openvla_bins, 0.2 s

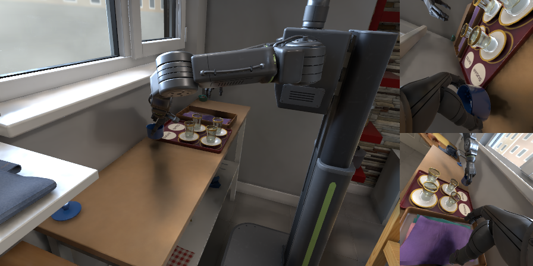R 79 -203 1284, -5 90 43, -82 21 -54, 70, tips 13 -2 105, 20 80 106, 6 81 105, -8 34 55, -18 33 50. L -184 -16 1023, -46 76 45, -20 41 -89, 66, tips 13 0 105, 20 -78 105, 5 -79 105, -9 -36 47, -18 -35 43. Base. Camera 514, 5 -90 -43

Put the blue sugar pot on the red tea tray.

128 128 128 128 128 128 220 128 128 128 128 128 128 128 128 128 128 128 128 128 128 128 135 120 145 128 128 128 162 128 128 128 128 128 128 128 128 128 128 128 128 128 128 128 128 128 128
